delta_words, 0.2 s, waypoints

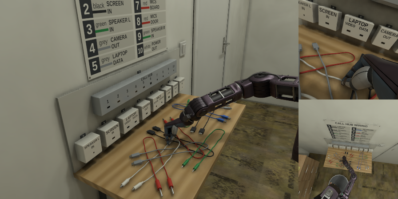R 55 549 807, -25 91 -32, -79 0 61, 0, tips 14 35 105, 15 40 104, 5 37 60, -8 34 53, -18 33 48. Base. Camera 1422, -2 40 92, 100 5 0

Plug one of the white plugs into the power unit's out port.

R down 3 tipaway 0t506541471i509465471m500500497r500500498l500500498 B500500500
